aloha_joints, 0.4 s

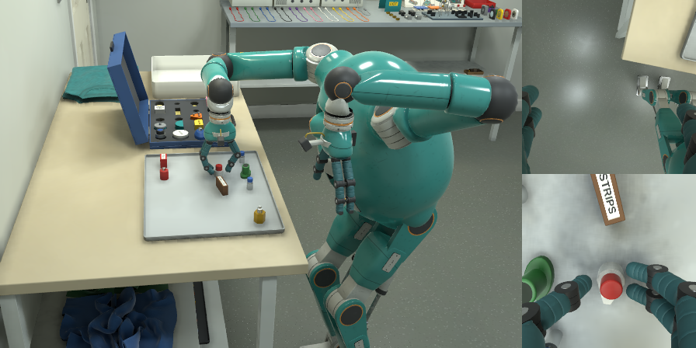R joints 95 48 -63 110 -95 96 -89, 445 -68 33, 0 1 -100, 99 -16 0, 32, tips 0 -25 146, 12 24 147, -12 24 146. L joints 73 128 -39 120 -56 90 -67, 325 425 212, 1 0 -100, 0 -100 0, 126, tips 0 75 145, 12 -74 147, -12 -74 147. Torso joints 419. Base. Camera 825 1433 827, -28 -84 -46, -95 30 4
[1.275, 2.242, -0.675, 2.090, -0.986, 1.571, -1.172, 1.00, 0.000, 0.075, 0.145, 0.012, -0.074, 0.147, -0.012, -0.074, 0.147, 1.664, 0.830, -1.103, 1.912, -1.652, 1.669, -1.559, 0.26, 0.000, -0.025, 0.146, 0.012, 0.024, 0.147, -0.012, 0.024, 0.146, 0.419, 0.000, 0.000, 0.000]

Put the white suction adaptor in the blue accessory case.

[1.274, 2.242, -0.675, 2.090, -0.986, 1.571, -1.172, 1.00, 0.000, 0.075, 0.145, 0.012, -0.074, 0.147, -0.012, -0.074, 0.147, 1.664, 0.830, -1.103, 1.912, -1.652, 1.669, -1.559, 0.13, 0.000, -0.017, 0.145, 0.012, 0.016, 0.147, -0.012, 0.018, 0.146, 0.419, 0.000, 0.000, 0.000]
